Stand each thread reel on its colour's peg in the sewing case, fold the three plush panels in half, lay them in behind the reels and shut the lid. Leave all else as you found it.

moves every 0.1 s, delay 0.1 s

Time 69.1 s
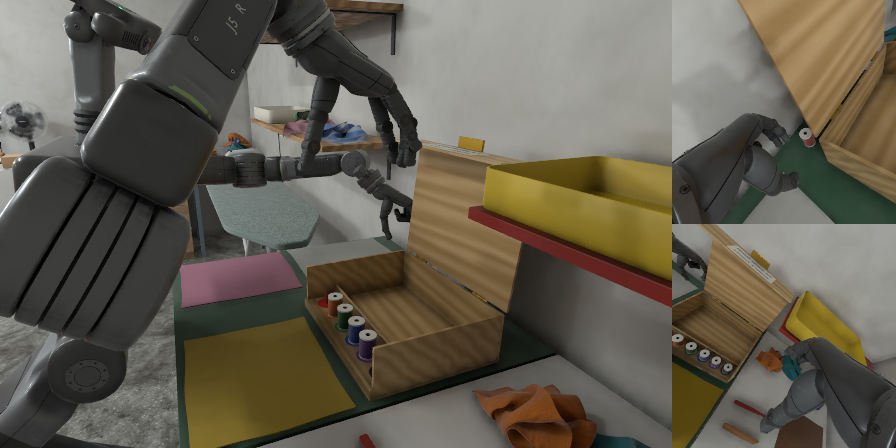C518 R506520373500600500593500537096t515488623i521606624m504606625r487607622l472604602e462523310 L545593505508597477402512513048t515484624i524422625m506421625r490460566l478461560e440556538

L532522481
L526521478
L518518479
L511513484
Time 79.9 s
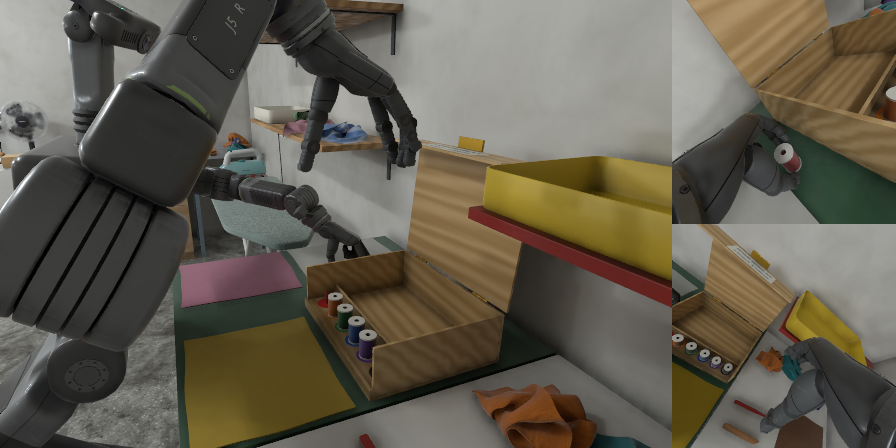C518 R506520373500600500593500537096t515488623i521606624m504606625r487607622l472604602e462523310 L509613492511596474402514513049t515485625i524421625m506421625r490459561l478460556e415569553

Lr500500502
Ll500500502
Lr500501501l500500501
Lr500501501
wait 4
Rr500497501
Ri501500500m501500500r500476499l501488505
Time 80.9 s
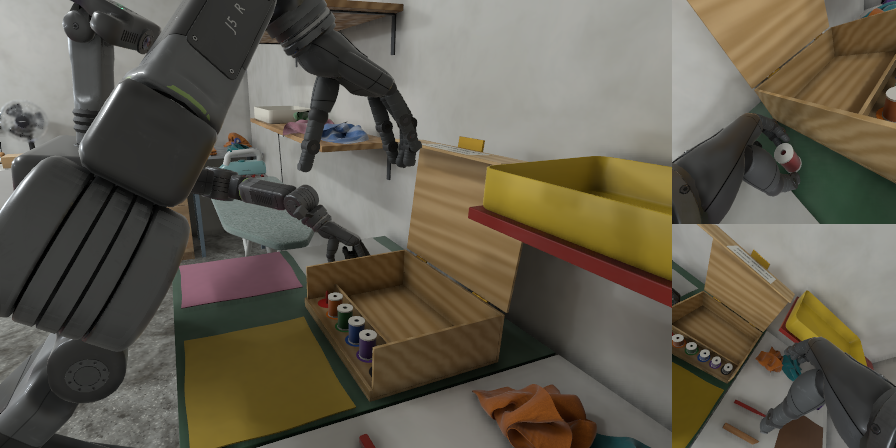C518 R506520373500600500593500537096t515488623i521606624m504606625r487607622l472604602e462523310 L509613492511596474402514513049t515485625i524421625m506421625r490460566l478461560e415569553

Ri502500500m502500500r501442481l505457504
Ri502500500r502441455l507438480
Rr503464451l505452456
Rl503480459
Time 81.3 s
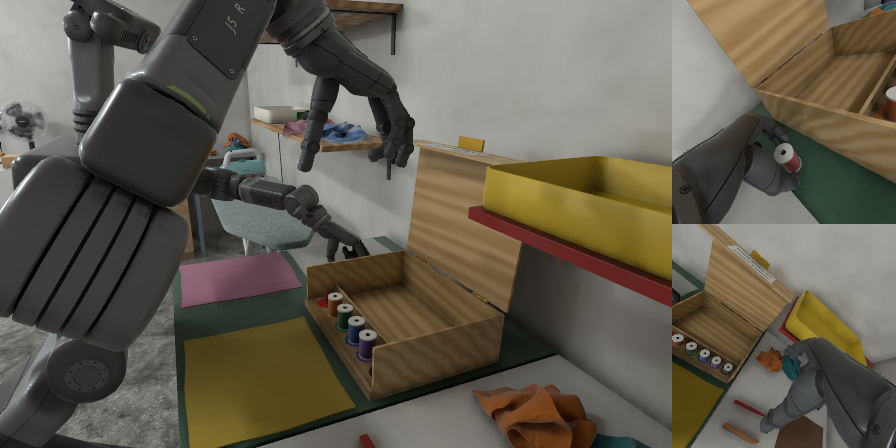C518 R506520373500600500593500537096t515488623i523605624m506606625r489549601l476558604e462523310 L509613492511596474402514513049t515485625i524421625m506421625r490460566l478461560e415569553

hold
Rr500500497l500501492
R498501503t500504501i500493501m500496500r500501496 L499497501
R498509510500499500500t500509501i500488501m500491500r500501496 L498493501
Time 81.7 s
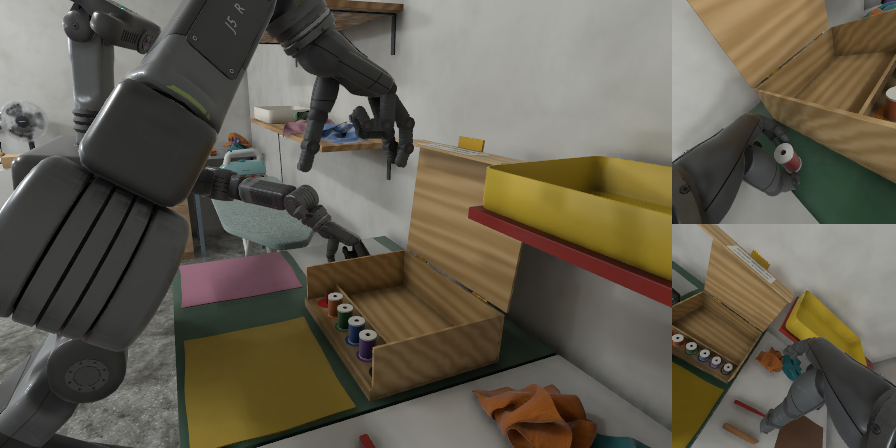C518 R506520373500600500593500537096t515488623i523606624m506606625r490539570l479539562e462523310 L509613492511596474402514513049t515485625i524421625m506421625r490460566l478461560e415569553

R497517519500498500500t500511501i501486501m500488500 L498488501
R497525528500497500500t500513500i501488500m500488500 L497484503
R497529534500496500500t500512500i500489500m500488500 L496482504
R497531537500495500500t500512500i500489500m500488500 L496483506
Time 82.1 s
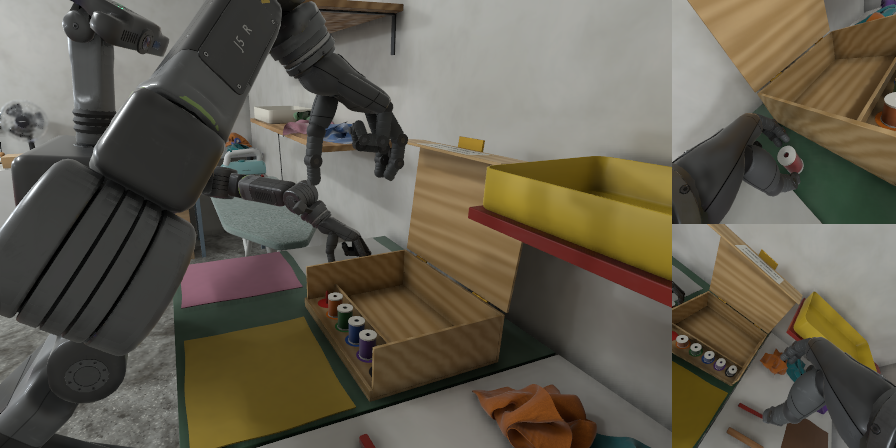C518 R506525378500600500592500538080t515498624i524591626m506596625r490540566l478539560e463524310 L508610492511596474402514513049t515485625i524421625m506421625r490460566l478461560e414567553

R496529538500496499500t500506500i500496500m501488500 L496484507500499500500
R497527539500496499500t500505500i500496500m501495500 L495486509502498501500
R497525540501496500500t500504500m500496500 L494487512503497502500
R497524541501496500500t500504500 L493487515503497502500
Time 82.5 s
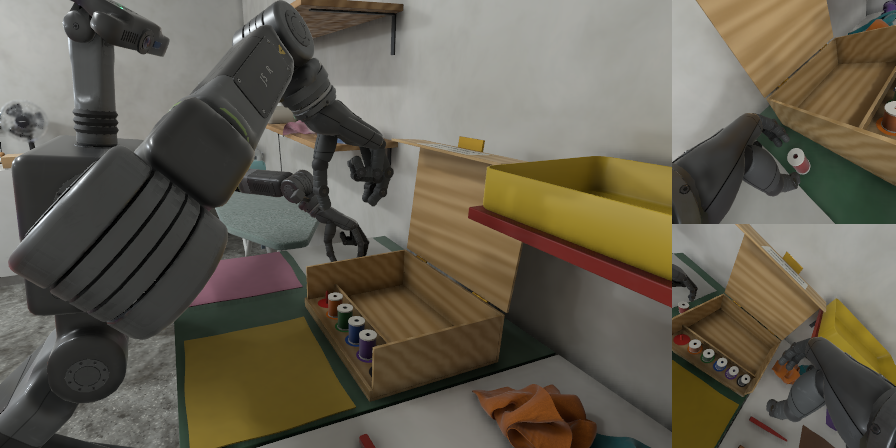C518 R505538395500600499590500544054t515511624i524581626m507580625r490540566l478539560e468522314 L507604495511596475402514511049t515485625i524421625m506421625r490460566l478461560e413564555

R497523542501497500500t500503500i500498500m500497500l501500499 L492487518503497502500
R498522543500497500500t499500500i500499500m500499500 L490488520503497502500
R498522543500497500500t500501500 L489489522503497502500
R498521543501497499500m500501500 L489490524504497502500
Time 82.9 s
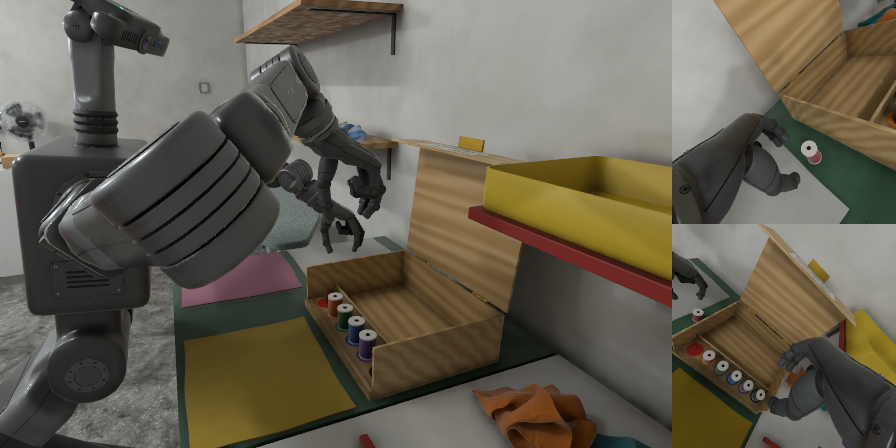C518 R506548412500600500587501548048t515515624i524578626m506577625r490540566l479539559e476517323 L504599502509598480401511508049t515485625i524421625m506421625r490460566l478461560e410561557

R498521543501497499500 L489491524504497502500
R498520543501497500500 L488492524504496502500
R498519544500496500500e519491541 L488494524503496502500e486490505
R498519544501496500500e517492541 L489496524503497503500
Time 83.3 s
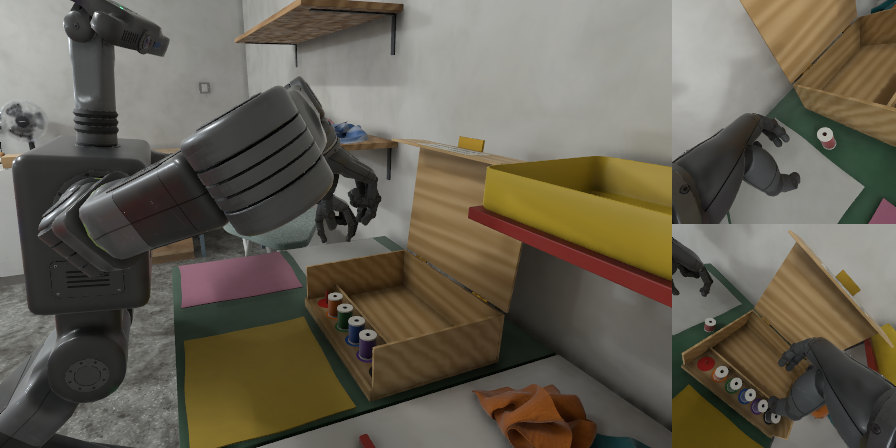C518 R506557429500600500585500552048t515515624i524578626m506578625r490540566l479539559e486513337 L500596512507599486400508503049t515485625i524421625m506421625r490460566l478461560e404557560

R499518544501496499500 L489497523503497503500
R499518546501497500500 L489498522503496502500
R500516548500497500500 L489499523503495502500
R500515551500496500500 L488499524503495502500
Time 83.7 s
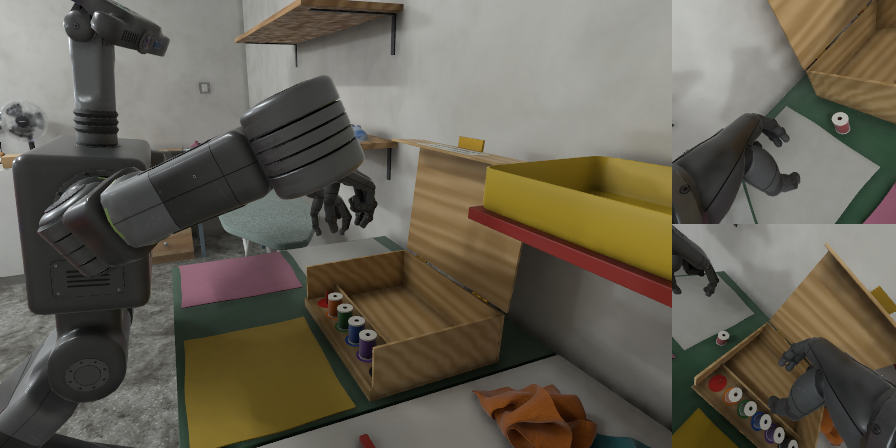C518 R507565447500600500582500557048t515515624i524578626m506578625r490540566l479539559e494511354 L496595522505599490400505499049t515485625i524421625m506421625r490460566l478461560e399554562

R500514551501495499500e508504551 L488498525503495502500
R500514550501496499500e505504547 L488498524503495502500
R500514547501496499500e503508547 L489498523503495502500
R500516544501496500500e502511542 L489499522503495502500
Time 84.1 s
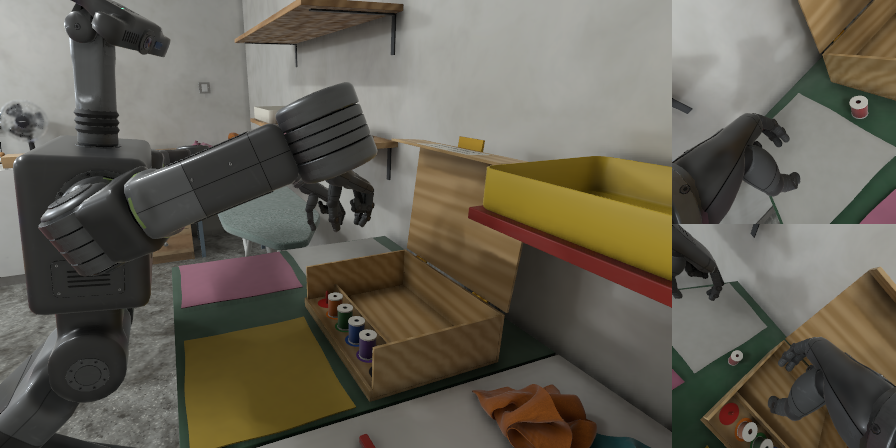C518 R508572468500600499579501561048t515515624i524578626m506578625r490540566l479539559e498513375 L492595533503600494400502492049t515485625i524421625m506421625r490460566l478461560e393553563

R500518539501496500500 L490499520503495502500
R500521531501497500500 L491499518503495501500
R500527524501497499500 L492499515503495501500
R501535518 L493499514502496501500
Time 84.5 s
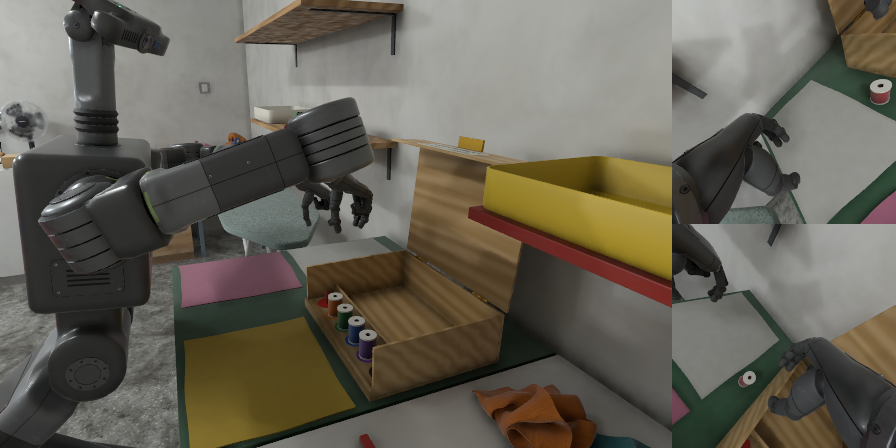C518 R508578484499600500576501565048t515515624i524578626m506578625r490540566l479539559e499518390 L489595541501600498401501486049t515485625i524421625m506421625r490460566l478461560e389552563

R501539513e501522520 L494498511
R500535508e500517516 L496498508500498500500
R499524504e500513510 L497498505
R499511501
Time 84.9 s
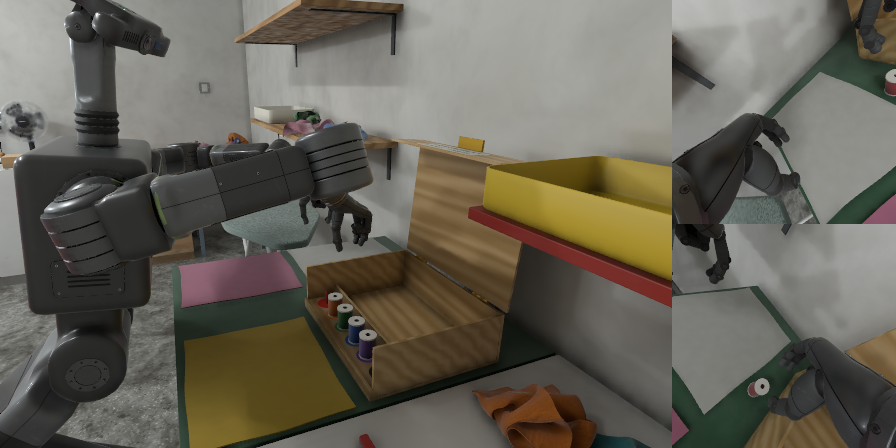C518 R509594491500600500575500567048t515515624i524578626m506578625r490540566l479539559e500526398 L486595547500600500402500481049t515485625i524421625m506421625r490460566l478461560e386551564

R499504499500500500500
hold
R500499498
hold
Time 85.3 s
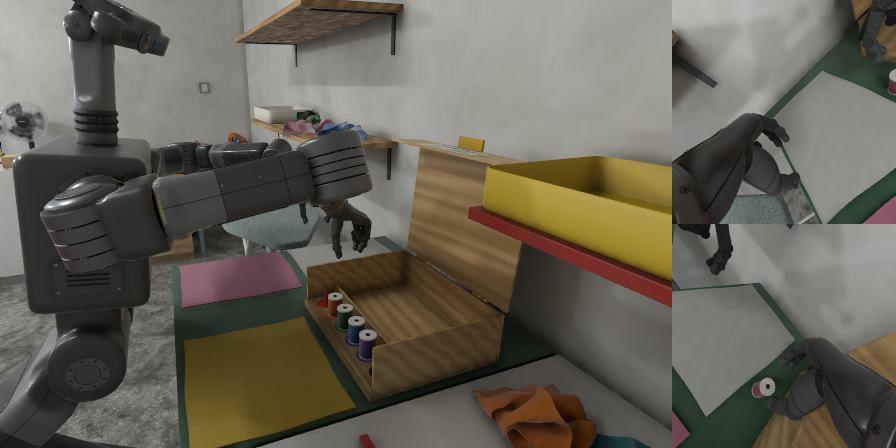C518 R509598492500600500575500567048t515515624i524578626m506578625r490540566l479539559e500528399 L486595548500600500402500480049t515485625i524421625m506421625r490460566l478461560e386551564

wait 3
R500498499
R499497498 L500498497
hold
hold
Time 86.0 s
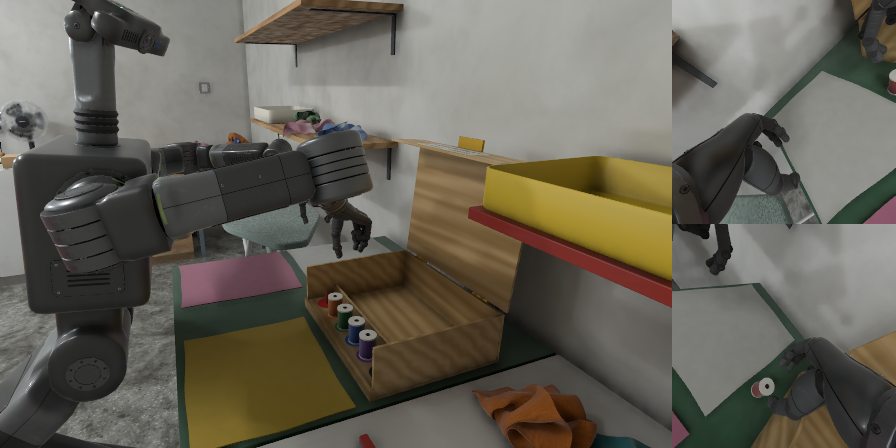C518 R509597492500600500575500567048t515515624i524578626m506578625r490540566l479539559e500528399 L486595548500600500402500480049t515485625i524421625m506421625r490460566l478461560e386551564

hold
R500505499
R500511499
R500518498
R501521498
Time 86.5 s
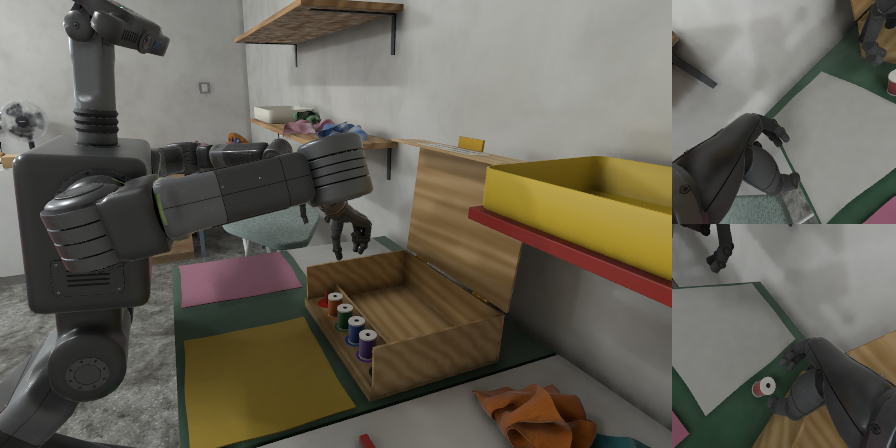C518 R509599492500600500575500567048t515515624i524578626m506578625r490540566l479539559e500529399 L486595548500600500402500480049t515485625i524421625m506421625r490460566l478461560e386551564

R501524499
R500523499e500513505
R500519499e500510504
R500512499e500507503
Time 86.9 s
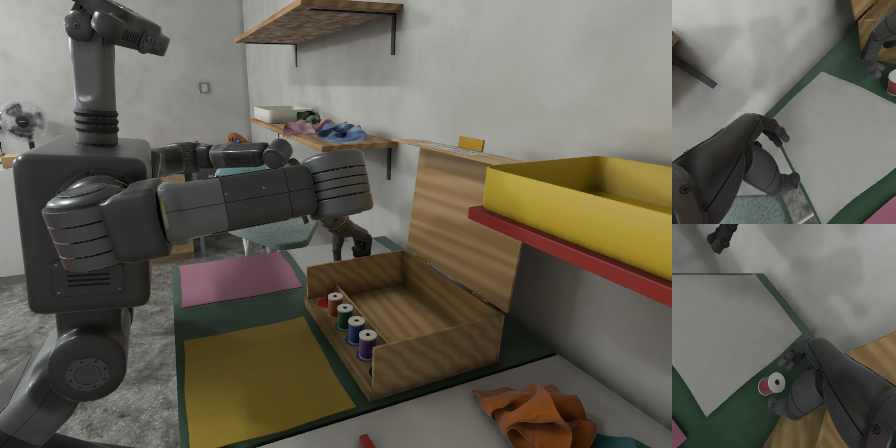C518 R509609492500600500575500567048t515515624i524578626m506578625r490540566l479539559e501535400 L486595547500600500402500480049t515485625i524421625m506421625r490460566l478461560e386551564

R500506498e500505502
hold
hold
R499499499
